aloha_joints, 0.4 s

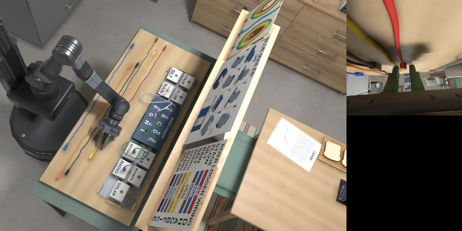R joints -3 36 97 -60 70 -51, 536 -192 34, -3 -82 -57, 100 -3 0, 20. Torso joints 305. Base. Camera 859 -644 1667, -4 43 -90, 90 41 16
[-0.047, 0.628, 1.689, -1.051, 1.225, -0.896, 0.18, 0.305, 0.000, 0.000, 0.000]

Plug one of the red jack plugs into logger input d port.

[-0.049, 0.618, 1.680, -1.043, 1.232, -0.911, 0.00, 0.305, 0.000, 0.000, 0.000]
